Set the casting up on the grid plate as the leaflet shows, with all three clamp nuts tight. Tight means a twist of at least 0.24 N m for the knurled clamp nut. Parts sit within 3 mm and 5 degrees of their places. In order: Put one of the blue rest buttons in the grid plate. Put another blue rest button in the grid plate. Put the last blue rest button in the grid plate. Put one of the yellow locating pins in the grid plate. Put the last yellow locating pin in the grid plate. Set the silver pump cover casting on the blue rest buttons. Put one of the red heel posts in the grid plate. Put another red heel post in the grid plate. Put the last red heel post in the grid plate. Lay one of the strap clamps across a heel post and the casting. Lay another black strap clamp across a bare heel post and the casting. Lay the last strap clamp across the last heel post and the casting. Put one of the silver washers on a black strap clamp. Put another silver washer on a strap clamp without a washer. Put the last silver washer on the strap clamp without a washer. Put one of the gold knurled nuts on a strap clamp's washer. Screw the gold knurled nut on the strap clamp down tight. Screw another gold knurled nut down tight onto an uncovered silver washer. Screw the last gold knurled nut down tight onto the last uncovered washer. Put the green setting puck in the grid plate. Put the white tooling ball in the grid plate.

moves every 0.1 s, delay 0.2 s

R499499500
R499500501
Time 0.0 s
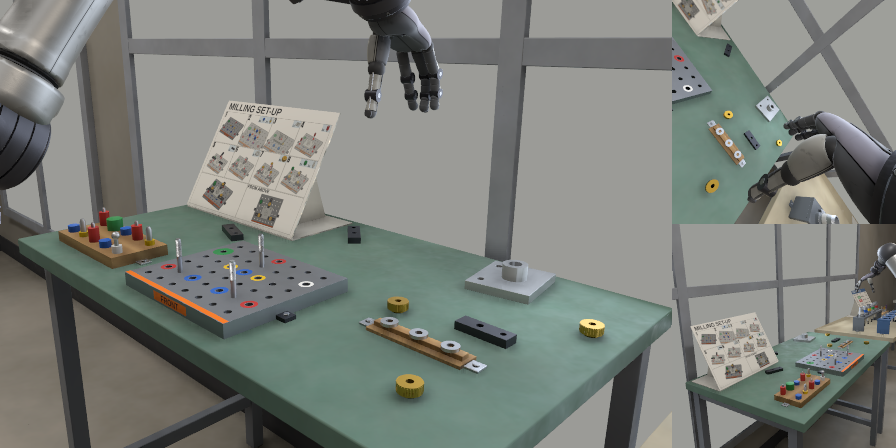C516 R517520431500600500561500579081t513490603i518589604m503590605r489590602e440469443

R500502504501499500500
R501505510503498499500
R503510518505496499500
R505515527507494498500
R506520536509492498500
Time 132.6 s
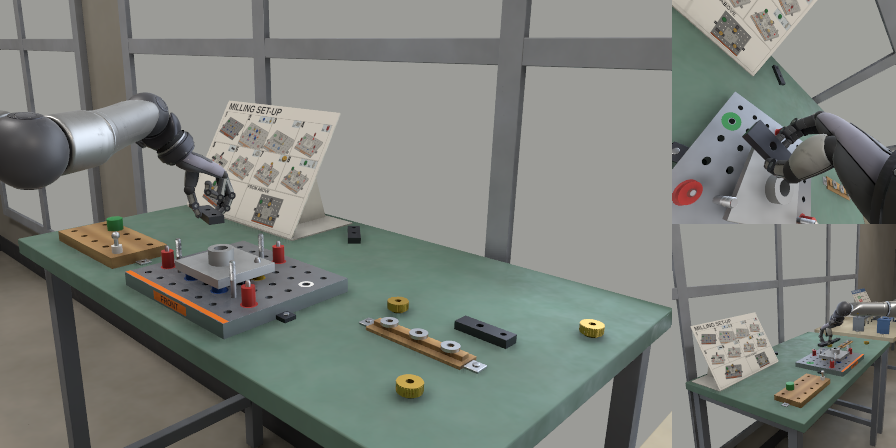C516 R444574519500600500588500547023t512522604i519557605m505557605r492536547e411533431

B489454502
B491463501
B495479500
hold
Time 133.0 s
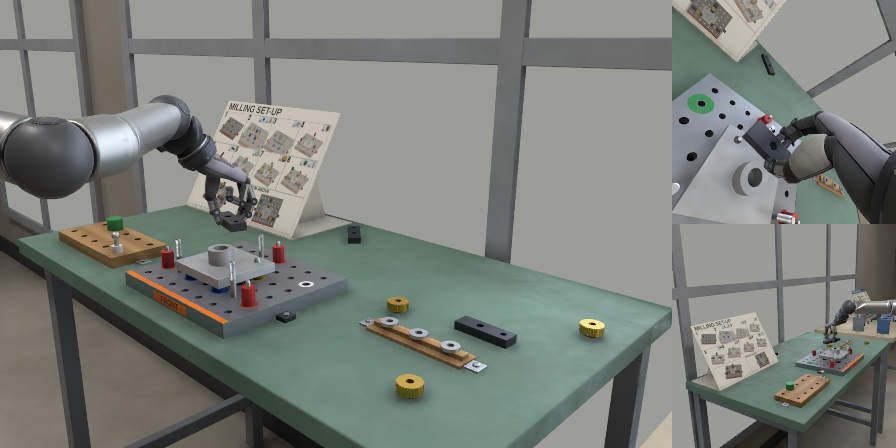C516 R459575505500600500588500547023t512522604i519557605m505557605r492536547e424533419

hold
hold
hold
hold
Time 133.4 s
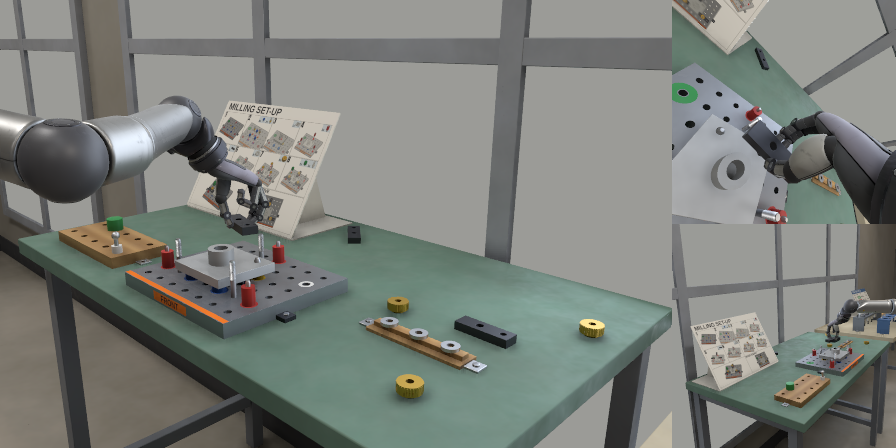C516 R460574504500600500588500547023t512522604i519557605m505557605r492536547e426533418

hold
hold
R498498499
R499498491500497500500
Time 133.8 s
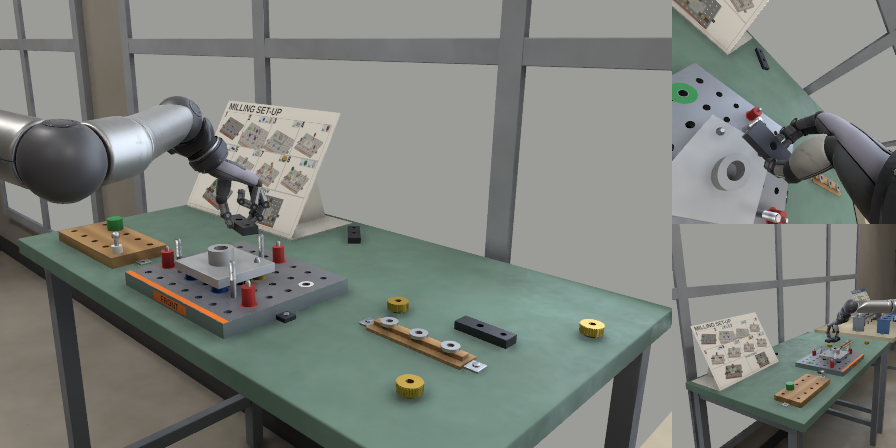C516 R460575504500600500588500547023t512522604i519557605m505557605r492536547e426533418

R500498481500493500500
R500499468500488500500
R501500457500484500500
R501504450500482500500
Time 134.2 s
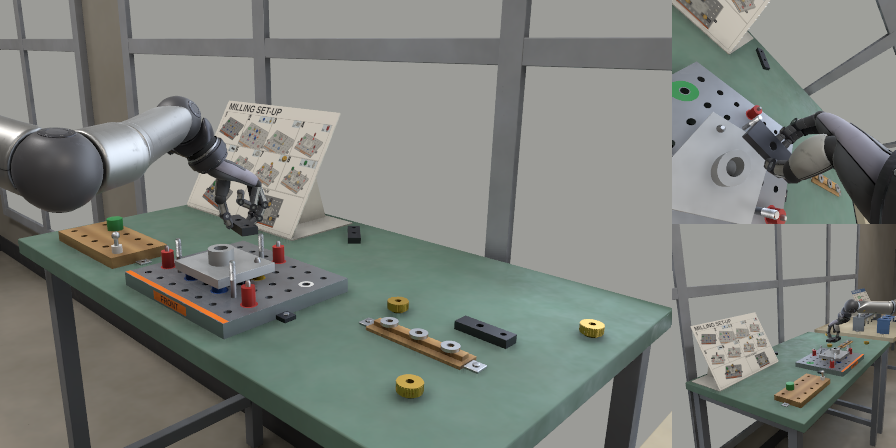C516 R460575501500600500586500551023t512522604i519557605m505557605r492536547e422541414

R501508449499482500500
R501513460499486500500
R501515474499491500500
R500512488
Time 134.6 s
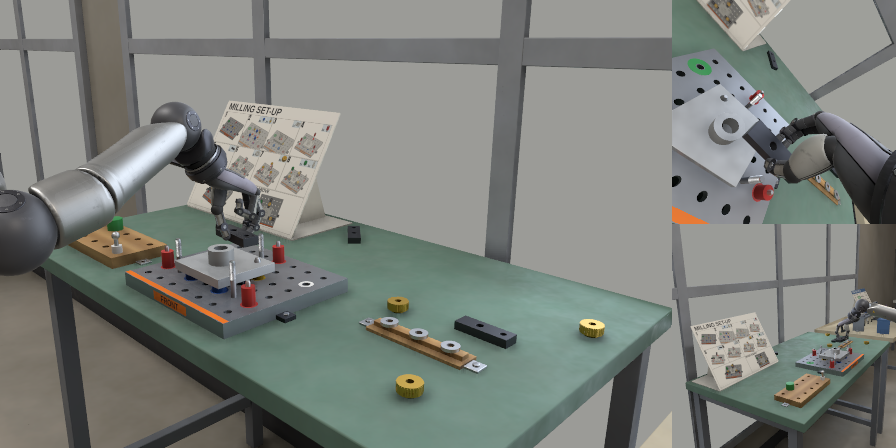C516 R461576486499600500575500566023t512522604i519557605m505557605r492536547e409554405

hold
hold
hold
hold
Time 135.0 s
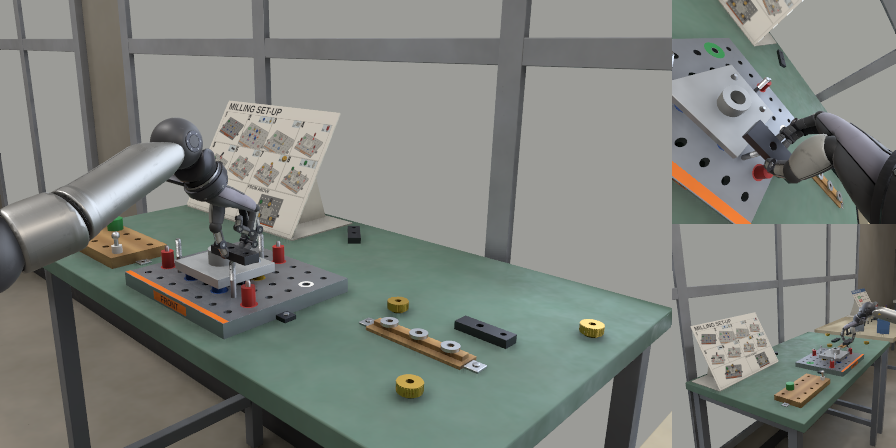C516 R461580481499600500571501570023t512522604i519557605m505557605r492536547e406556404

hold
hold
hold
R499499502
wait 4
R500499500500499500500
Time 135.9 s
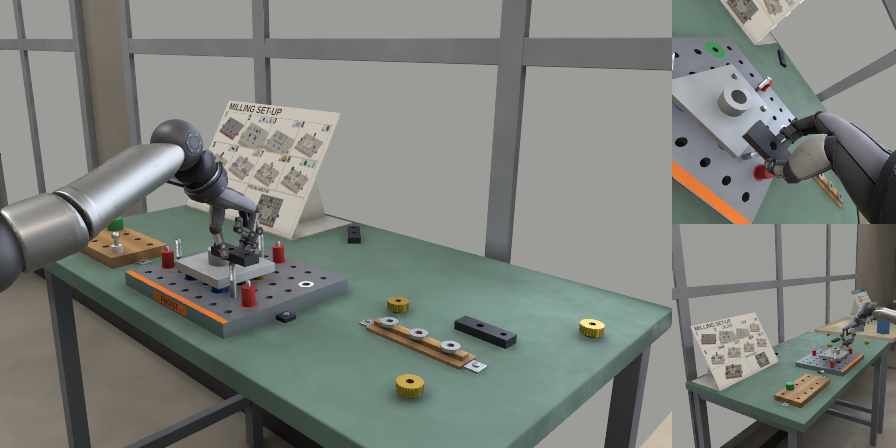C516 R461581482499600500571501570023t512522604i519557605m505557605r492536547e406555404

R500501499500498500500e497505501
R500503498e496505500
R500505498t500516496i500493499m500492498
R500505500
R499506500
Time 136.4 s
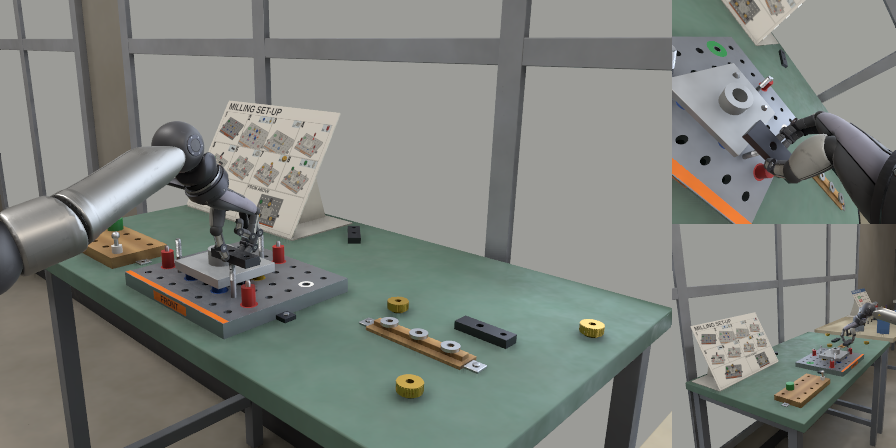C516 R461582481499600500570501571023t512522604i520558605m505558605r492536547e406557404

R499506501
R499507500
R499506501
R499507500
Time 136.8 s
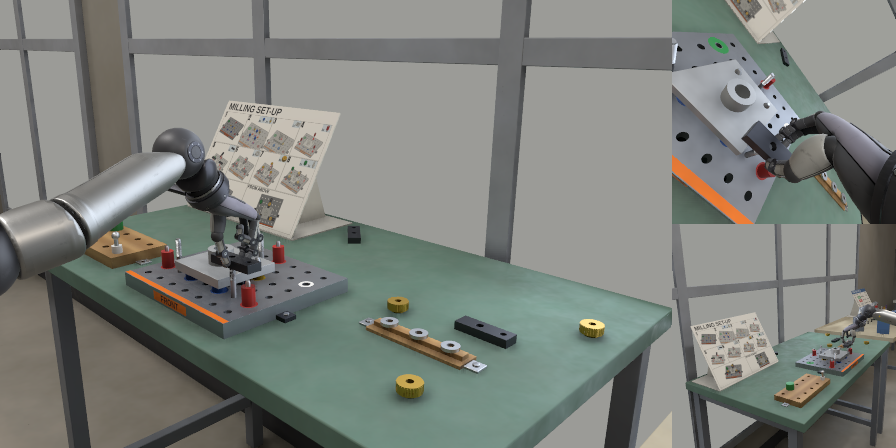C516 R461584481499600500570501571023t511522604i520558606m506558606r492536547e405557404

R499507501
R499507500t502516495i499492498m499491497
R499506501
R499506501
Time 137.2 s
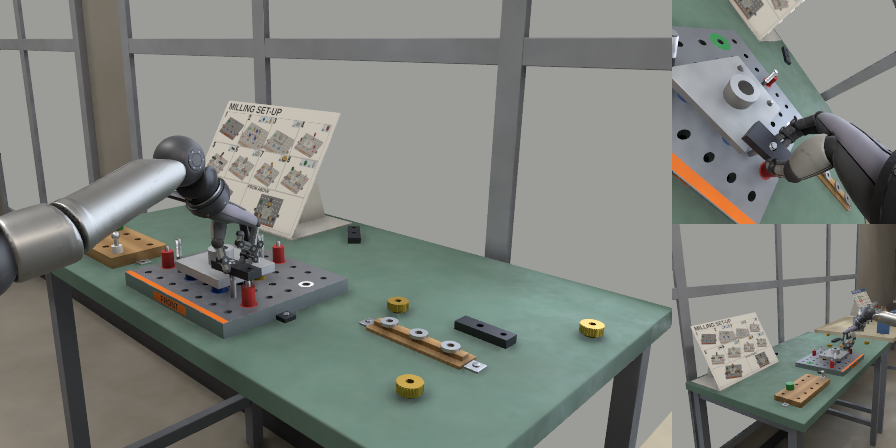C516 R461587481499600500570501571023t511522604i520558606m506558606r492536547e405557404

R499506501
R499507500
R499506500e500497497
hold
